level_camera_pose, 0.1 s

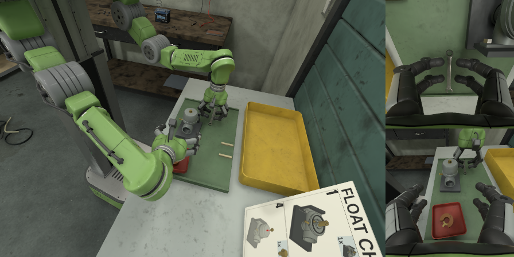R -13 454 397, 21 47 86, 97 0 -24, 100, tips 19 -58 147, 18 58 146, -18 59 147, -18 -58 147. L 122 547 600, 0 100 0, -95 0 31, 19, tips 18 18 131, 18 -17 130, -18 -17 130, -18 17 131. Base. Camera 591, 5 72 69, 100 -7 0
R497614349521547586597500476100t500500500i500500500m500500500r500500500 L531637400500600500405500531019t500500500i500500500m500500500r500500500 B500500500

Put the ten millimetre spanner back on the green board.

L530625400500600500405500531019r500499500
